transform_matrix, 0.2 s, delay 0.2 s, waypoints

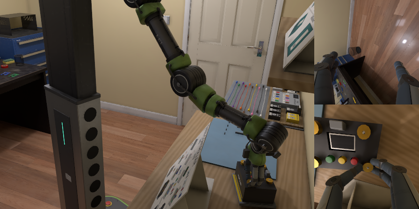R 126 -735 948, 0 0 -100, -67 -74 0, 17, tips 0 -16 144, 12 17 146, -12 18 146. L 216 646 918, 54 41 -74, -62 -40 -67, 126, tips 0 75 145, 12 -74 147, -12 -74 147. Base. Camera -751 -1027 1620, 69 59 -41, 66 -75 3
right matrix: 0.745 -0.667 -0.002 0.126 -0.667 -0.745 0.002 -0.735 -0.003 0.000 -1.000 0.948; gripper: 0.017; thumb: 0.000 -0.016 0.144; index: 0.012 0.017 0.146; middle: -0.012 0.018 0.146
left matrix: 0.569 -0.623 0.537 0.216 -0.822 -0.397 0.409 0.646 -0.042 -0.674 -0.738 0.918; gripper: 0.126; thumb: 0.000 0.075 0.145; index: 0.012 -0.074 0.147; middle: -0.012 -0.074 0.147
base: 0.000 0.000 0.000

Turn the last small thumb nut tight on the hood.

right matrix: -0.092 -0.996 -0.005 0.127 -0.996 0.092 0.004 -0.737 -0.004 0.005 -1.000 0.948; gripper: 0.000; thumb: 0.000 -0.008 0.141; index: 0.012 0.010 0.144; middle: -0.012 0.010 0.144
left matrix: 0.567 -0.626 0.535 0.216 -0.823 -0.398 0.405 0.647 -0.041 -0.670 -0.741 0.918
